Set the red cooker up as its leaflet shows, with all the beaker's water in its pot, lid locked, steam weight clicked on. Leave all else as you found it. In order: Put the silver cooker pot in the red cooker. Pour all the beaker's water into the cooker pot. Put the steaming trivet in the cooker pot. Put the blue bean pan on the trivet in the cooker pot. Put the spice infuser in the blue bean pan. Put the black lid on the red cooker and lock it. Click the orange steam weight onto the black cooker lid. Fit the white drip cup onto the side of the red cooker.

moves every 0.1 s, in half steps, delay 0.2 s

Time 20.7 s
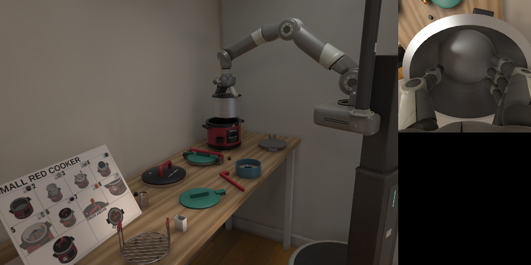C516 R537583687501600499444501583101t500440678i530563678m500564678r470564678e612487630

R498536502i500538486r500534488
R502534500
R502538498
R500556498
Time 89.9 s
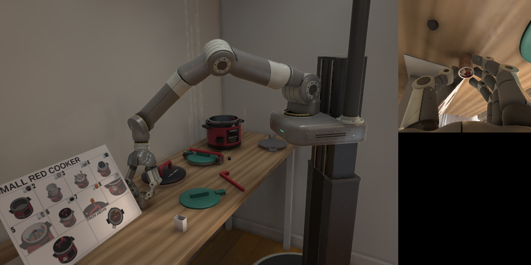C516 R437637514496598479598500481030t500475675i530522677m500529678r470522677e516510511

R500476500
R502452504
R509432522
R520424543
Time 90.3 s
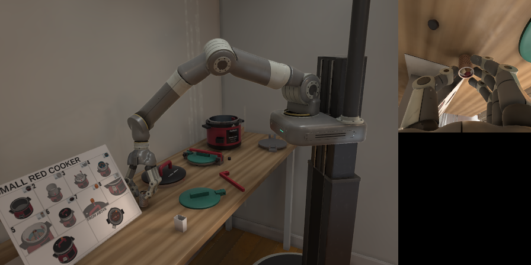C516 R437636514497598479598499481030t500475675i530521677m500529679r470521677e517508511

R532424568500502500500
R543430586500504500500
R549438594500504498500
R549446600500504498500
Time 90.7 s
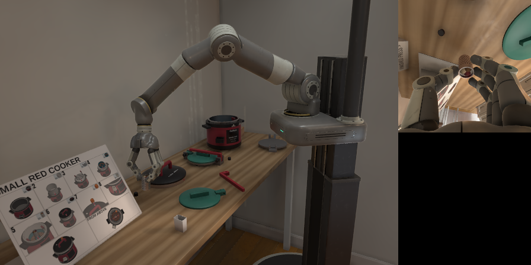C516 R441619523496598479598500481030t500475675i530521677m500528679r470521677e522496515

R551452601500506498500i500499500m500489497r500499500
R552456603500506498500
R554460603502506498500
R554464603500506498500
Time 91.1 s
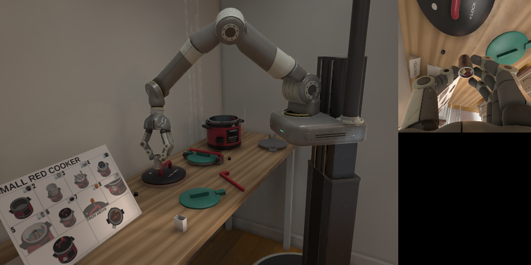C516 R452607545495598479597500477030t500475675i530520677m500528679r470521677e529483524

R556466605500506498500
R556470607500508498500
R556474607500508500500
R556478605500508500500
